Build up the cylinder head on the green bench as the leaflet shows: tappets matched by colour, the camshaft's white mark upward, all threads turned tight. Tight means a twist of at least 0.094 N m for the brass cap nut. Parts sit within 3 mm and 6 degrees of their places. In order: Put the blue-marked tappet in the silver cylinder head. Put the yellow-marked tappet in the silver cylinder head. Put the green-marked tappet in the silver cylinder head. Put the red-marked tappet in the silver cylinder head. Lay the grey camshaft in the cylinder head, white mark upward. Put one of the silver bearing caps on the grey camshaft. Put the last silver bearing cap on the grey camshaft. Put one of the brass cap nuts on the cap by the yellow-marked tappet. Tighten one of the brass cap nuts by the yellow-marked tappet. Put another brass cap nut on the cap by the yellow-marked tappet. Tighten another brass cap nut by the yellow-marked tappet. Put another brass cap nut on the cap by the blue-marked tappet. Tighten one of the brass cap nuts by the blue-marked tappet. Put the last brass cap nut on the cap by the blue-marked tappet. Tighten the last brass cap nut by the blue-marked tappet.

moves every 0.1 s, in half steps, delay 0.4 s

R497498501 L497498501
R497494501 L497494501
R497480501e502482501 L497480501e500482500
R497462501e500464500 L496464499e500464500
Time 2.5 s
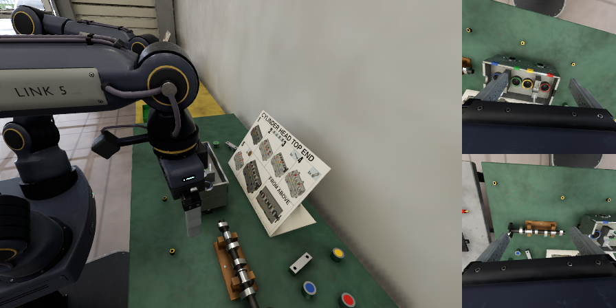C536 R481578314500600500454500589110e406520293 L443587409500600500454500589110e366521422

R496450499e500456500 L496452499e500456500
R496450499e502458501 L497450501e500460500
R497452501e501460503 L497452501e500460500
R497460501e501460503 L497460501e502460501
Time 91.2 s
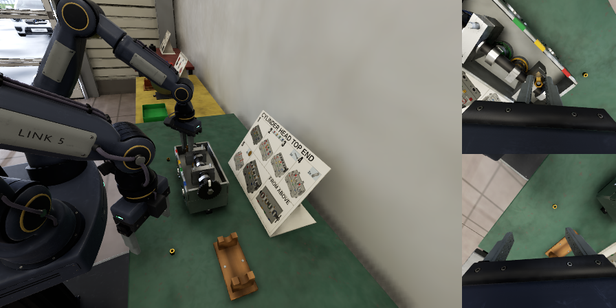C536 R460610322500600500538500593093e412504281 L464619421500600500406500533021e401513415

L498500499500394500500
L497500501501394498500
L496500501501404498500
L497498501500438500500
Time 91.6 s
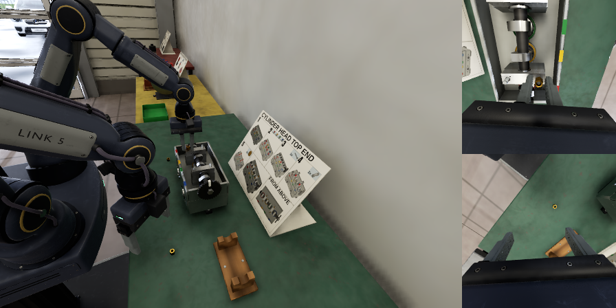C536 R460610322500600500538500593093e412504281 L464619421500600500410500456021e403513407

L497498501500480500500
hold
L497498501500500500479
hold
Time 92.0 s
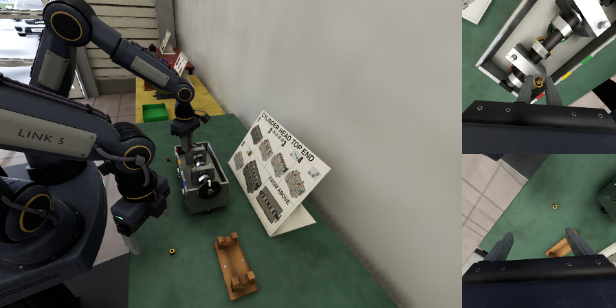C536 R460610322500600500538500593093e412504281 L464619421500600500457500410021e404514399

hold
hold
hold
hold
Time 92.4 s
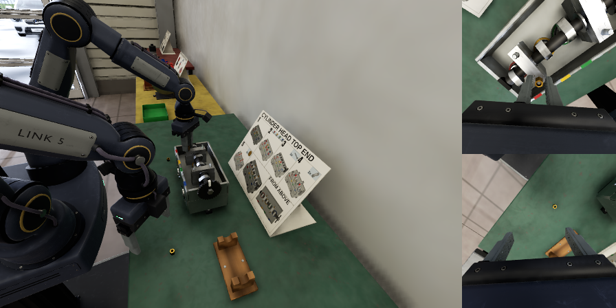C536 R460610322500600500538500593093e412504281 L464619421500600500458500409021e404514399

L498500499500508500500
L496500499500546500500
L496500499500586500500
L496500499500600500500
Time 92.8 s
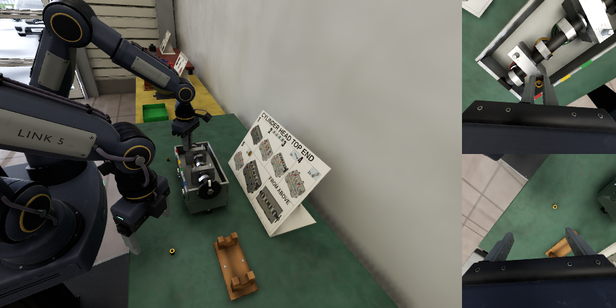C536 R460610322500600500538500593093e412504281 L464619421500600500458500409012e404514399

L496500499500606500500
L496500499500604500500
L496498499500608500500
L496498499500604500500
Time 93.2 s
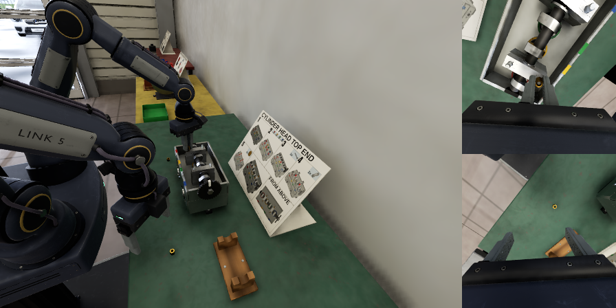C536 R460610322500600500538500593093e412504281 L464619421500600500417500444012e403513405

L496498499499604502500
L496498499499606502500
L496498499500608500500
L496498499500606500500
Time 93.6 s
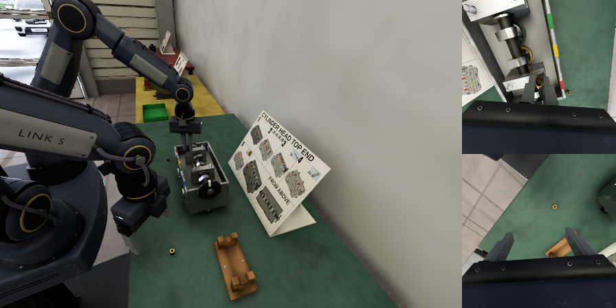C536 R460610322500600500538500593093e412504280 L464619421501600501402501520012e401513414

L496498499499604502500
L496498499499604502500
L496498499500606500500
L496498499500606500500
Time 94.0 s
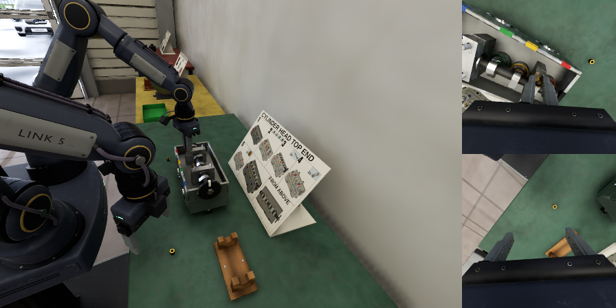C536 R460610322500600500538500593093e412504280 L464619421501600501447500585012e400514422

L496498499499604502500
L496498499499604502500
L496498499500606500500
L498498499500608500500
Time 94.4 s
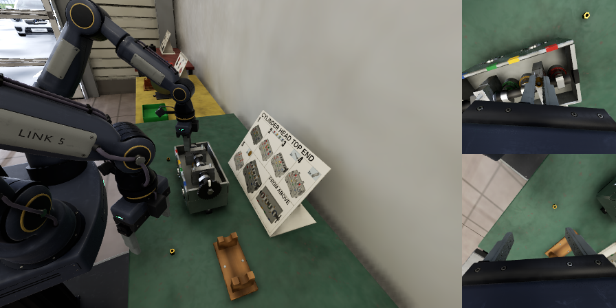C536 R460610322500600500538500593093e412504280 L464619421501600500525500597012e399516429

L498498499500604500500
L498498499500604500500
L498498499500606500500
L498498499500606500500
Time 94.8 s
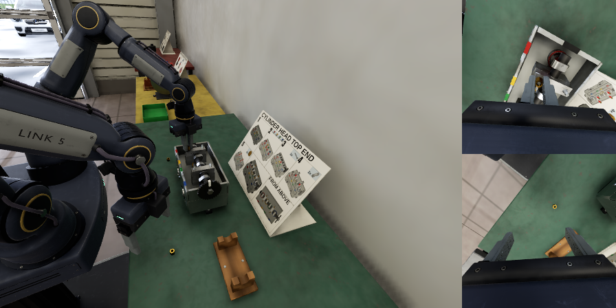C536 R460610322500600500538500593093e412504280 L464619421500600500587500549012e399519436

L498498499500606500500
L498498499500606500500
L498498499500598500500
L498498499500560500500
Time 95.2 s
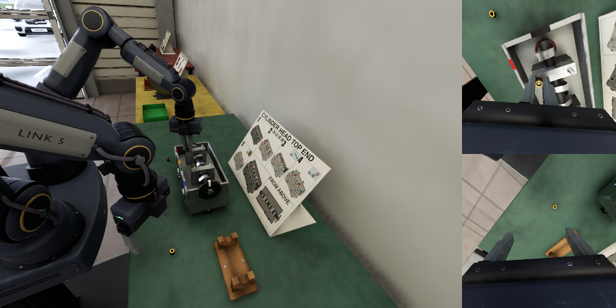C536 R460610322500600500538500593093e412504280 L464619421500600500596500472012e399522442

L498496499500520500500
hold
hold
hold
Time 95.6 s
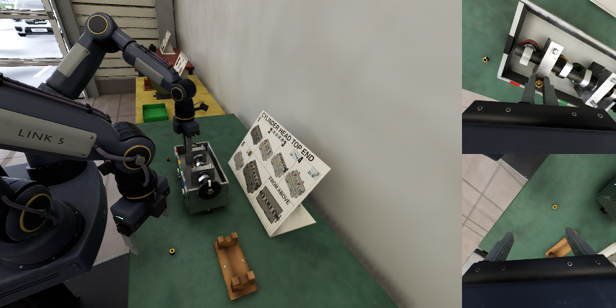C536 R460610322500600500538500593093e412504280 L464619421500600500558500419012e398525447

hold
L498494499
hold
hold
L498494499500500500510
L498494499500500500509
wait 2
L496500501500476500500
L496500501500434500500
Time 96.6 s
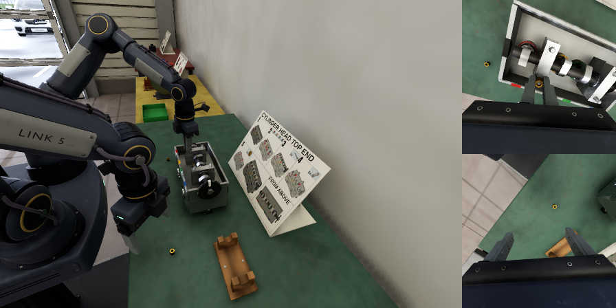C536 R460610322500600500538500593093e412504280 L464619421500600500557500418018e398525447

L498500499500406500500
L498498499500394500500
L497498501500392500500
L497500501500394500500e502488480
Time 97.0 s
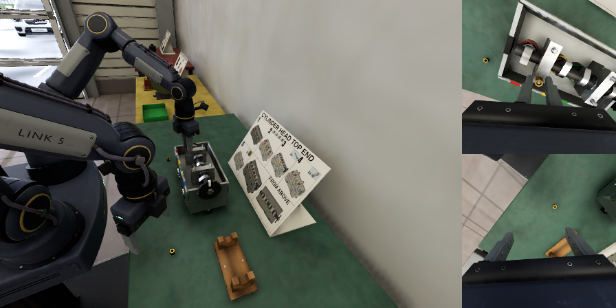C536 R460610322500600500538500593093e412504280 L464619421500600500574500433021e398524445

L498500499500396500500
L498498499500392500500
L498498499500394500500
L497498501500394500500
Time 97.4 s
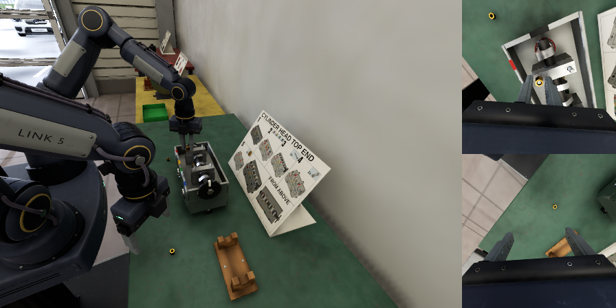C536 R460610322500600500538500593093e412504281 L464619421500600500600500507021e398520440

L497498501500394500500
L498498499500396500500
L498498499500394500500
L496498501500394500500
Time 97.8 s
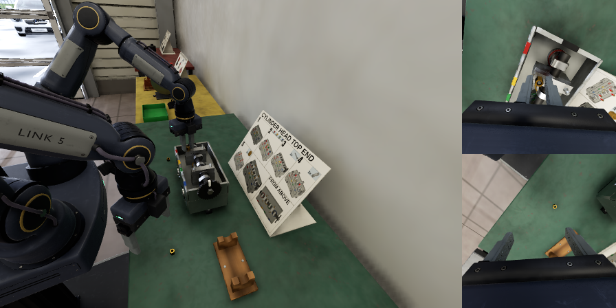C536 R460610322500600500538500593093e412504281 L464619421500600500563500577021e399517434

L496500501500394500500
L498500499500394500500
L498500499500394500500
L498498499500396500500
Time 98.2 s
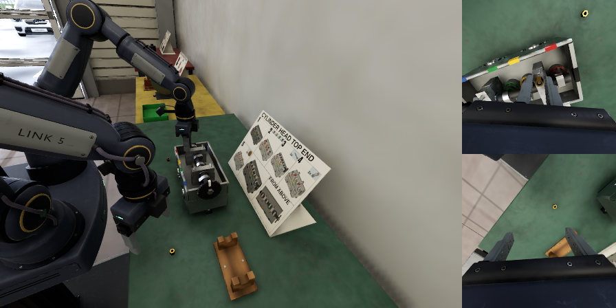C536 R460610322500600500538500593093e412504281 L464619421500600500489500599021e400515427

L497498501500394500500
L497498501501394498500
L498498499501394498500
L498500499500394500500
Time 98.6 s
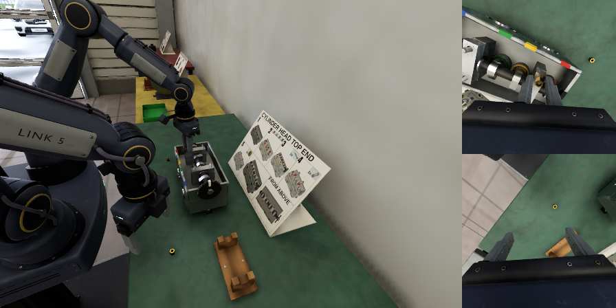C536 R460610322500600500538500593093e412504281 L464619421500600500421500561021e401513419

L497500501500396500500
L497498501500394500500
L496498499500396500500
L498498499500394500500
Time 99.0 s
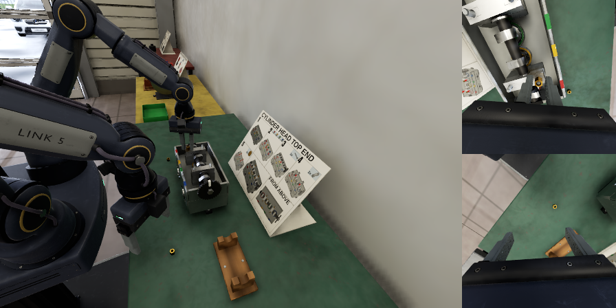C536 R460610322500600500538500593093e412504281 L464619421500600500401500485021e402513411

L497500501500420500500
L497498501501464498500
hold
hold
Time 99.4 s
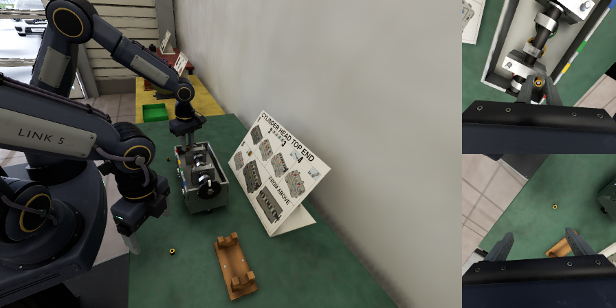C536 R460610322500600500538500593093e412504281 L464619421500600500444500417021e404513402

L498500499500500500479
hold
hold
L497498501
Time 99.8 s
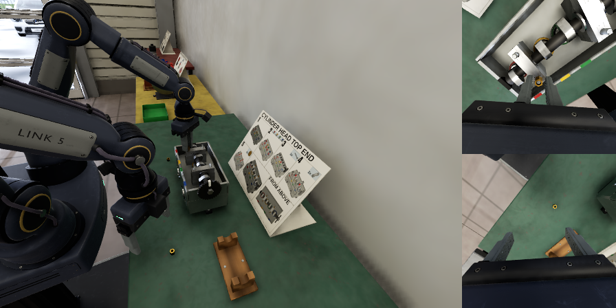C536 R460610322500600500538500593093e412504281 L464619421500600500458500409021e404513400

hold
hold
L496498499500526500500
L496498499500568500500
L496498499500594500500
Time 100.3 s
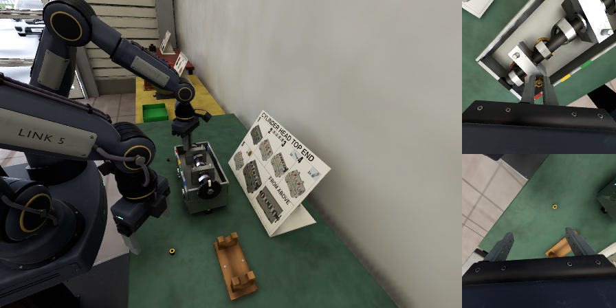C536 R460610322500600500538500593093e412504281 L464619421500600500458500409012e404514400

L496498499500604500500
L496498499499606502500
L496498499499608502500
L496498499500608500500
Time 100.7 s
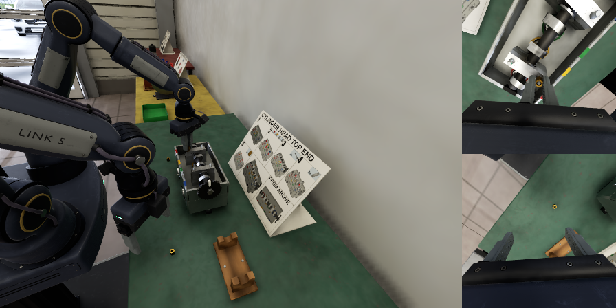C536 R460610322500600500538500593093e412504281 L464619421501600500424501435012e403513405

L496498499500608500500
L496498499499606502500
L496498499499606502500
L496498499499608502500
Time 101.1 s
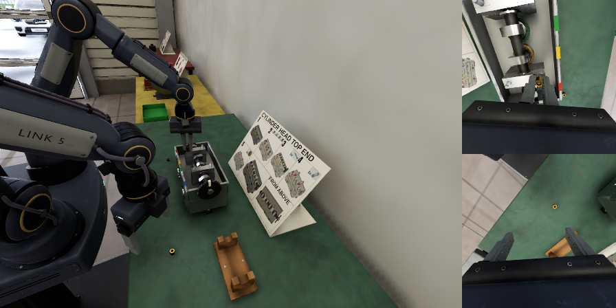C536 R460610322500600500538500593093e412504281 L464619421500600501401500510012e402513413

L496498499500608500500
L496498499500606500500
L496498499499604502500
L496498499499606502500
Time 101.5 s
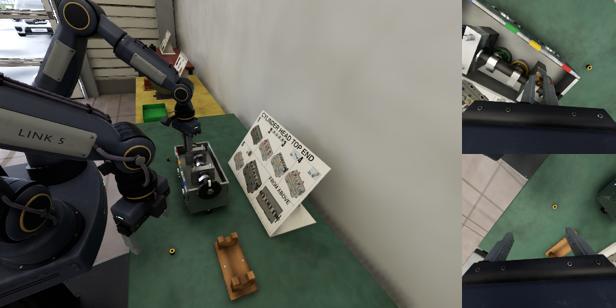C536 R460610322500600500538500593093e412504280 L464619421500600501438500579012e400514421

L496498499500606500500
L496496499500608500500
L496496499499606502500
L496496499500606500500
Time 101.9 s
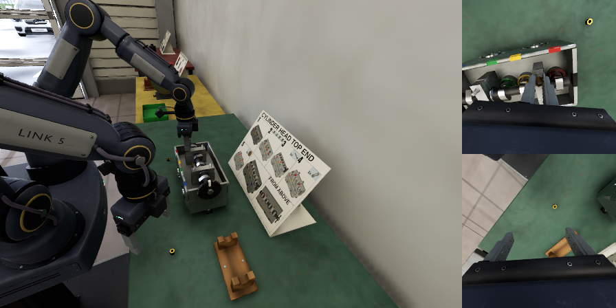C536 R460610322500600500538500593093e412504280 L464619421500600500513500599012e399515429

L498496499500606500500
L498496499500608500500
L498496499500608500500
L498496499500604500500
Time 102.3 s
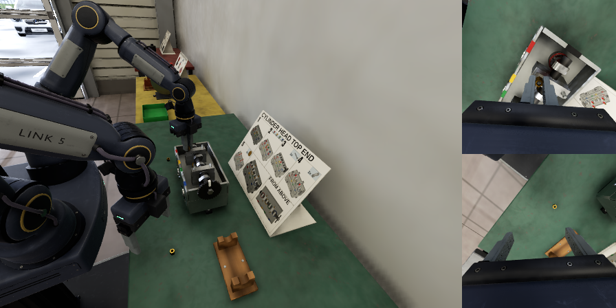C536 R460610322500600500538500593093e412504280 L464619421501600500581500559012e399518436

L498496499500606500500
L498496499500606500500
L498496499500604500500
L498496499500582500500
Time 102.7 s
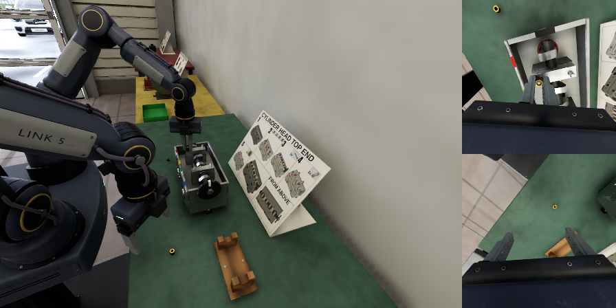C536 R460610322500600500538500593093e412504280 L464619421500600500598500481012e398522442

L498496499500540500500
hold
hold
L498496499500500500510
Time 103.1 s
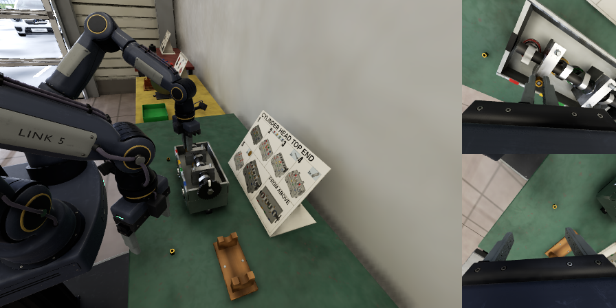C536 R460610322500600500538500593093e412504280 L464619421500600500561500421012e398525447

L498496499500500500509
hold
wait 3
L496500501500492500500
L496500501500456500500
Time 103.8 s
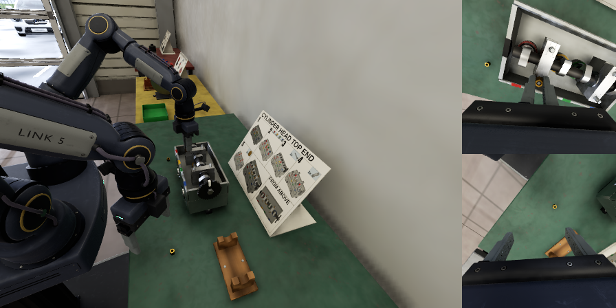C536 R460610322500600500538500593093e412504281 L464619421500600500557500418016e398525447

L498498499500416500500
L498498499500398500500
L498498499500394500500
L498498499500396500500
